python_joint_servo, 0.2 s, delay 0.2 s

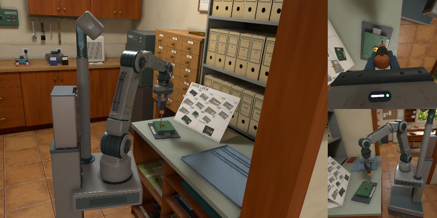R joints -58 18 -8 92 3 70 121, 367 389 205, -1 1 -100, -95 -31 0, 32. Torso joints 391. Base. Camera -33 -1118 750, 25 91 -35, 97 -24 7
arm.servo_j([-1.007, 0.313, -0.141, 1.604, 0.060, 1.221, 2.109])
arm.gripper.move(0.032)
torso.move(0.391)
base.move(0.000, 0.000, 0.000)

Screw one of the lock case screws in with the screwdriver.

arm.servo_j([-1.118, 0.326, -0.281, 1.606, 0.099, 1.218, 2.731])
arm.gripper.move(0.022)
